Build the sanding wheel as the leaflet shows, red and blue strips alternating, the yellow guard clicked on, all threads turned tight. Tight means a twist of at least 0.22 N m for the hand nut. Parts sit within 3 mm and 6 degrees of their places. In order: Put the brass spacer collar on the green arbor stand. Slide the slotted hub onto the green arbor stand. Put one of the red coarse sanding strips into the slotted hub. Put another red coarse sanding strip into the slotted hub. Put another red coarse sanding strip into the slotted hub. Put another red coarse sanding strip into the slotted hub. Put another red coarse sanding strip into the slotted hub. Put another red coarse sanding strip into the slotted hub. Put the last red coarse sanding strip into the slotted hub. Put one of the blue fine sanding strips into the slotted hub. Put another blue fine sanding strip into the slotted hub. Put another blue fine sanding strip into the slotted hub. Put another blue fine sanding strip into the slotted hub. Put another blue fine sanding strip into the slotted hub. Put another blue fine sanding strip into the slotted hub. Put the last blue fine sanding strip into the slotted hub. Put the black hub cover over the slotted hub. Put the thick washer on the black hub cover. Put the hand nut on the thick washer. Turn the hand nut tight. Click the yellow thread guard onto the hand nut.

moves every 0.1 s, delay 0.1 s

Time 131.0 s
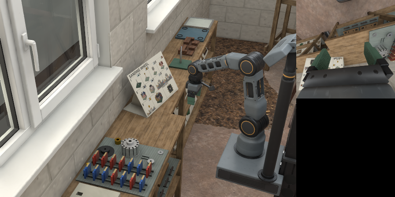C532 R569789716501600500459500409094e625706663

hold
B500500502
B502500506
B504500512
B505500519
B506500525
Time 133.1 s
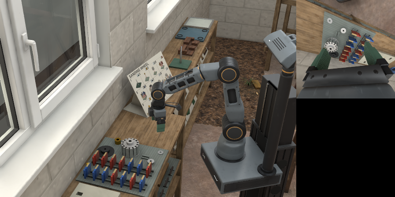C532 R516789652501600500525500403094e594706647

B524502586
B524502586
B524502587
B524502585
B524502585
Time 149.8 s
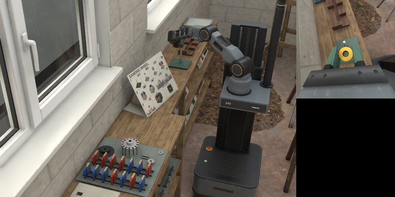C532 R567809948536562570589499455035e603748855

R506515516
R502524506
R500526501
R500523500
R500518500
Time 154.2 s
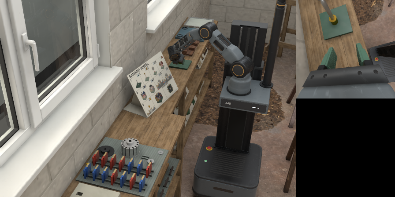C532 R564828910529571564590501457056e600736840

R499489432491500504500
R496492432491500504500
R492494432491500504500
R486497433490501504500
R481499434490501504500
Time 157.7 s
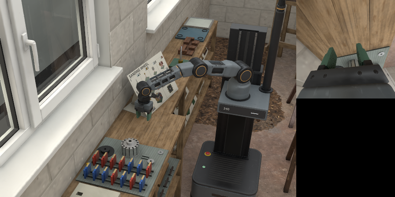C532 R497831729500600500590500457056e576762761

B565500499
B565500499
B563500499
B559500498
B551500499
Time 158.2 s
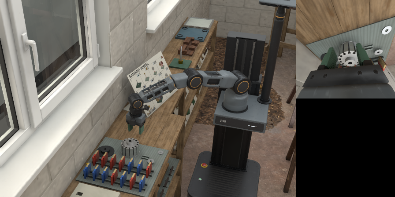C532 R487831697500600500590500456056e565762728

B542500499
B531500499
B519500499
hold
hold
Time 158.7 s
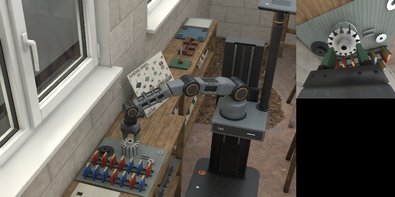C532 R481831681500600500590500456056e559762710

R500500501 B500500500
R499507501
R498514502500500500460
R498515503500500500460
R499513500500500500460
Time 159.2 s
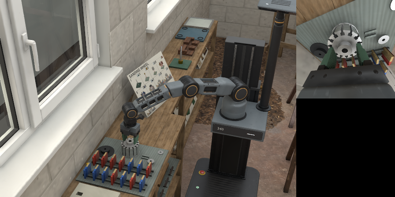C532 R480835682500600500590500456056e558764709

R500508499500500500460
R500503500500500500460
R500501500500500500461
hold
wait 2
R501491502
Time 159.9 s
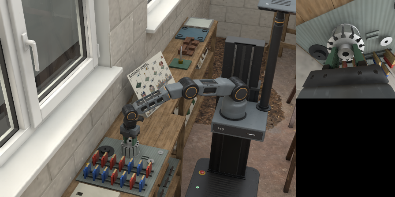C532 R480838682500600500590500456040e557766709

R504481506500501500500
R511469518500504501500
R520462532500506501500
R528463544500508500500
R533467550500510499500
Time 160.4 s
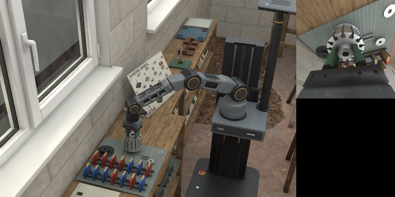C532 R485828689500600500587500452040e562750714

R535471553500511499500
R535471554500510500500
R536472555500510500500
R536473555500511500500
R535474554500511500500
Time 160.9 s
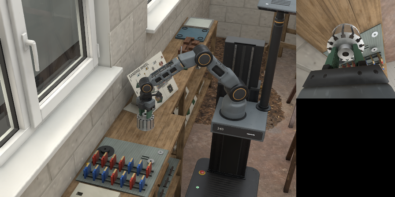C532 R503814717500600500577500436040e578724728

R535474554500510500500
R534474553500510500500
R531476548501509499500
R523482537501507499500
R516487525500505500500
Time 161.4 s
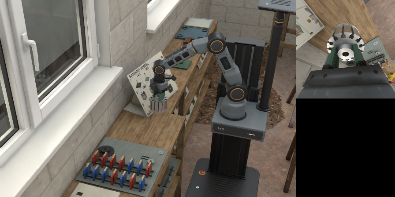C532 R522802745500600500563500423040e596712738

R508492513
hold
hold
hold
hold
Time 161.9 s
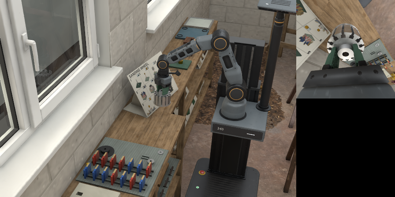C532 R526799752500600500560500420040e601710740

B495500500
B486500500
B476500500
B467500500
B459500500
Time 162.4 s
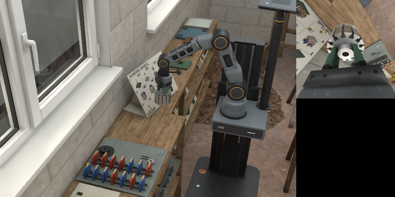C532 R528799757500600500560500420040e602710745

B451500500
B444500500
B438500500
B434500500
B432500500
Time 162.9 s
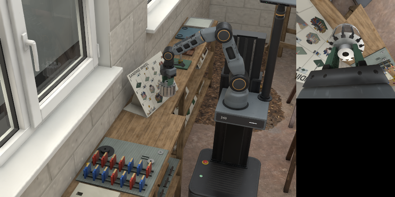C532 R536799783500600500560500420040e611710771

B430500501
B430500501
B432500500
B435500500
B440500500
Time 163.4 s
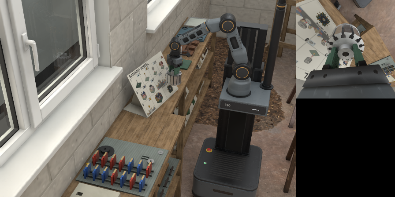C532 R548799818500600499560500420040e622710806

B446500500
B453500500
B461500500
B470500500
B480500500
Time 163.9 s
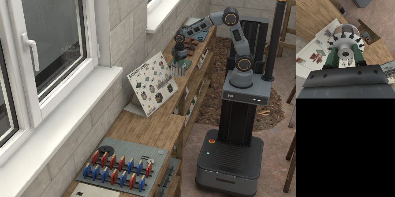C532 R556799844500600499560500420040e631710832

B489500500
hold
hold
hold
hold
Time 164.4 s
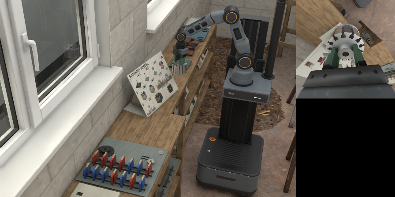C532 R558799849500600500560500420040e633710838

R501497502
R501497510500502500500
R502496522500504500500
R502495537500506500500
R503494549500508500500
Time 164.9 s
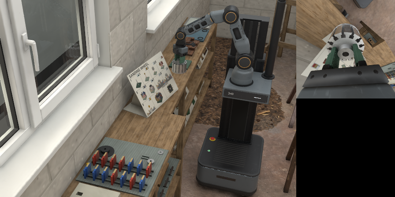C532 R559799856500600499557500418040e633710839

R504494556500509500500
R504493559500509500500
R504493561501510500500
R504494562501510501500
R503494562501510501500
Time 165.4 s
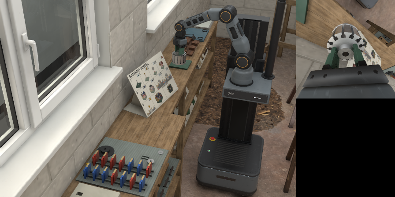C532 R560797886500600499542499409040e630713849

R503494561500510500500
R503494560500510500500
R504494560501510500500
R504494557501509501500
R503494550500508501500
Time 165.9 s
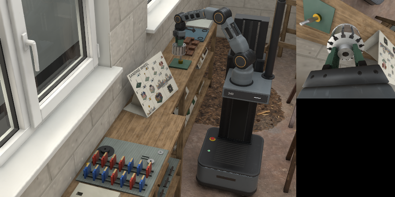C532 R562795919500600500525500403040e624722864

R502495538500506500500
R501496525501504500500
R500497511
R500496503
hold
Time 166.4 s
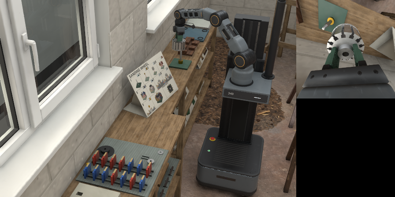C532 R562794934499600500517500401040e621730874

hold
R504497509
R508497520
R512497532
R514498537
R513499535
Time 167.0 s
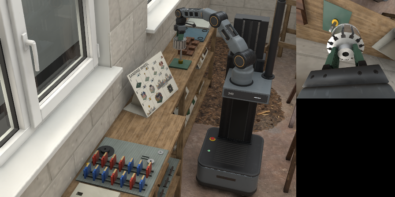C532 R565794942499600499517500401040e621734879

R510501527
R506508516
R503517507
R501523502
R500523500
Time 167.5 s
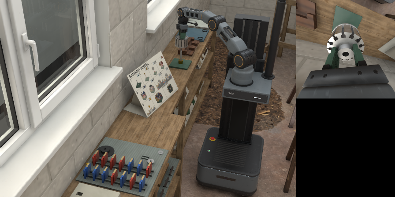C532 R570799955499600500517500401040e621743887

R500520499
R500515499
R501510499
R501507499
hold
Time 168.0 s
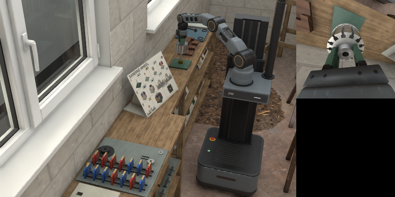C532 R570810955499600500517500401040e620745888

R500498500
R500497500
hold
R500499499
R501506499
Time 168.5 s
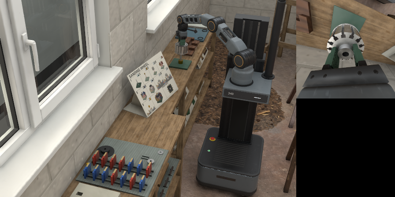C532 R570812955499600500517500401040e620746888

R501514500
R500520500
R500523500
R500523499
R500521500
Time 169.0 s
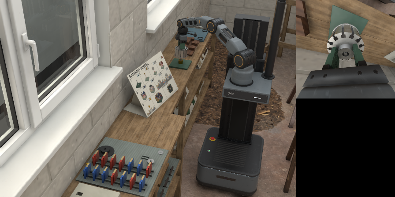C532 R570821955499600500517500401040e619749889

R500516500
R501510500
R501503500
hold
hold
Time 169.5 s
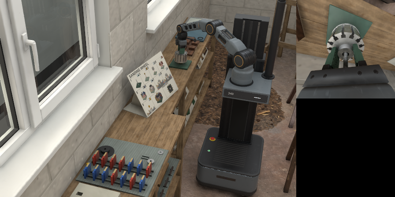C532 R570830955499600500517500401040e618752891

R501500500500500500515
hold
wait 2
R500501499
hold
hold
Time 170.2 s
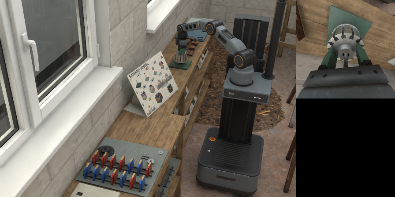C532 R570830955499600500517500401055e618752891

hold
R500488500
R500474500500500500472
R500462498500501500500
R499459494500502500500
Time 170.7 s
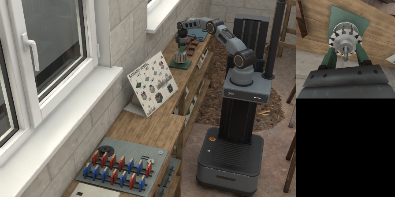C532 R570822955499600500517500401055e619750890

R497463484500505500500
R496472472500509500500
R493484457499514500500
R491492445499517500500
R490499437499520499500
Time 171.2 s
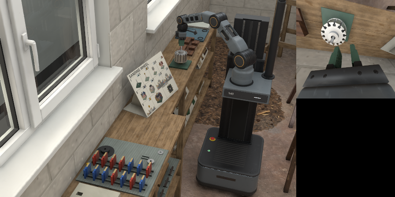C532 R567808940499600500500500400027e621736881

R491504436500521499500
R490508436500520500500
R490509435499520500500
R490510435499521500500
R490511436499521500500
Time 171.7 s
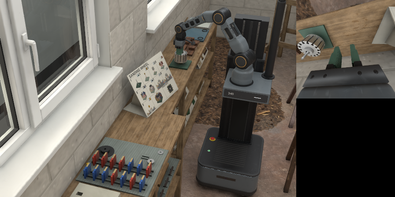C532 R562811905500600501463501407027e623722863

R490512436499520501500
R490512436499520501500
R490511440499519500500
R491510446499517500500
R493508459499513500500
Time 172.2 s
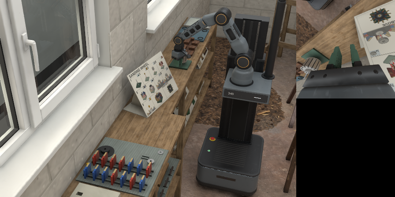C532 R557817872500600501432501427027e622717849

R496505473499509500500
R498503487
R499501496
hold
hold
B502500500
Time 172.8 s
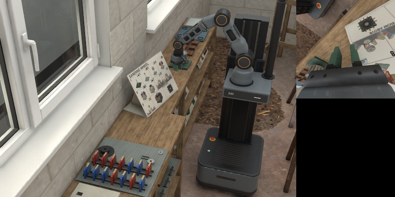C532 R556819862500600500424500435027e621717844

B507500500
B515500500
B523500500
B531500500
B538500499
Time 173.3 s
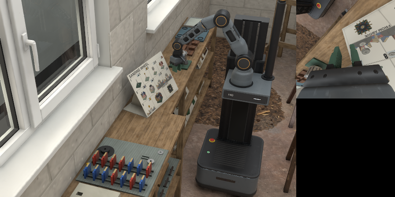C532 R554819857500600500424500435027e619717839

B545500499
B551500499
B557500499
B562500499
B565500499
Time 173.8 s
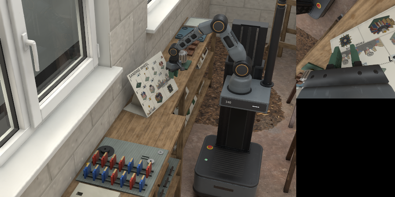C532 R546819833500600500424500435027e611717815

B568500499
B570500499
B572500499
B572500499
B572500499
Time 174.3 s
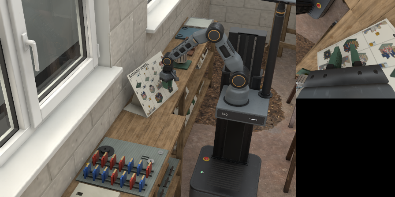C532 R535819798500600500424500435027e599717780

B570500499
B567500499
B564500499
B561500499
B554500499
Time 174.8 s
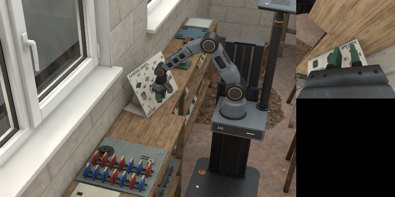C532 R523819764500600500424500435027e587717745

B548500499
B542500499
B536500500
B529500500
B521500500
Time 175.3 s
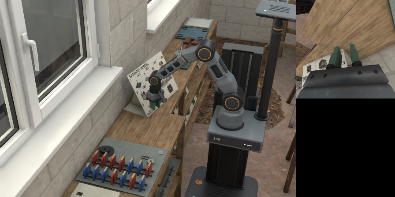C532 R515819740500600500423500436027e579717722

B512500500
hold
hold
hold
hold
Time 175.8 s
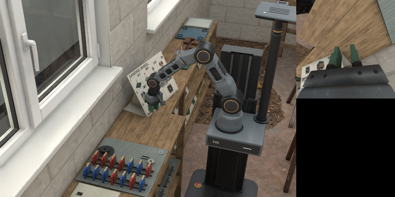C532 R513819735500600500423500436027e577717716

R495502489500504500500
R489505477500508500500
R481508463500513500500
R475510452500517500500
R471511444499519500500
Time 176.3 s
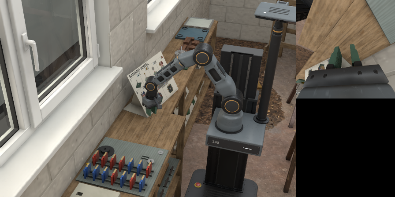C532 R509821726500600500417500445027e574719713

R470512441499520500500
R471512441499521500500
R470512440499521500500
R469513439499521501500
R470513440500521501500
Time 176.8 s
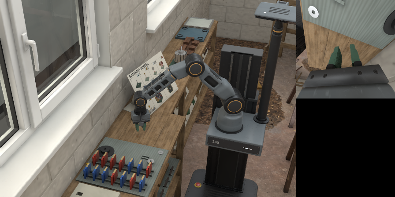C532 R493827695501600500402501479027e562729700

R470513440499521500500
R470513440499521500500
R472513444499520500500
R475512449500518501500
R482510462500513501500
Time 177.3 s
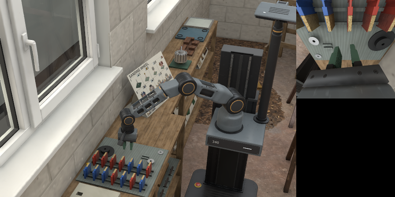C532 R477834663501600500402501518027e550749684

R488508474499509500500
R494504488
hold
R499500500500500501500
hold
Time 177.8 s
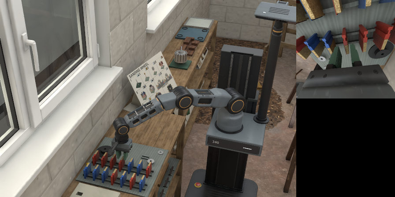C532 R471838651501600500405501532027e547762678

hold
R500506500
R500513501500500500474
R500516501500501500500
R499513501
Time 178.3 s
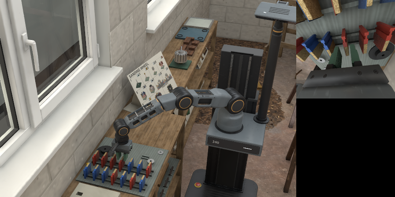C532 R471840651500600500405500532027e547764678

R500508500
hold
R500500500
hold
hold
hold
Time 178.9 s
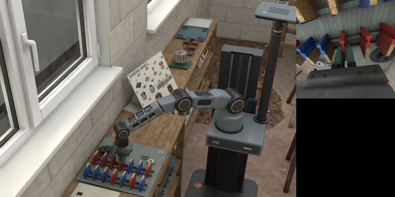C532 R471844651500600500405500533009e546766678

R501491502500499500500
R503482505500498500500
R509477516500494500500
R517479529500489500500
R525481543500483500500
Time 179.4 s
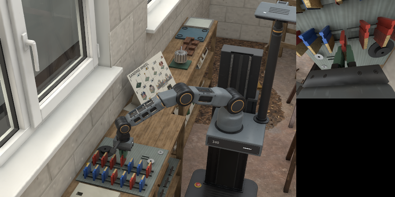C532 R474837656500600500403500526009e548758680

R531483551501479500500
R534485555501478500500
R535486556501478499500
R535488556501477499500
R536489556500476499500
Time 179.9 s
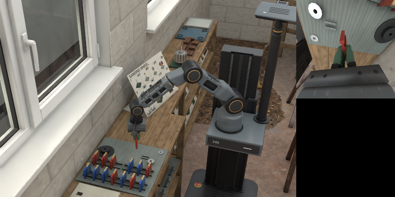C532 R491829684499600500401499488009e559733694

R537489557500476499500
R536488557501477499500
R533490552501479500500
R530491547501480500500
R523493536501485499500
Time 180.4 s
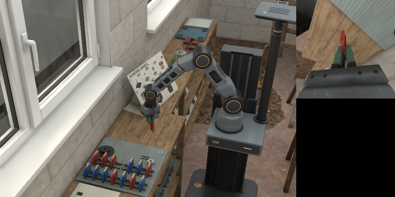C532 R510823713499600499414499448009e573719707

R515495524501490499500
R507498512501495499500
hold
hold
hold
hold
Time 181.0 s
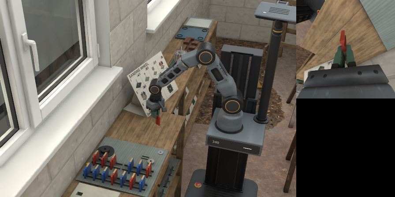C532 R515821722501600500422500438009e578716711

hold
B497500500
B490500500
B482500500
B475500499
B468500499
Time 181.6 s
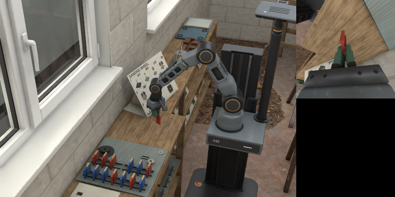C532 R516821725501600500422501438009e579716715

B461500500
B455500500
B449500500
B443500499
B439500500
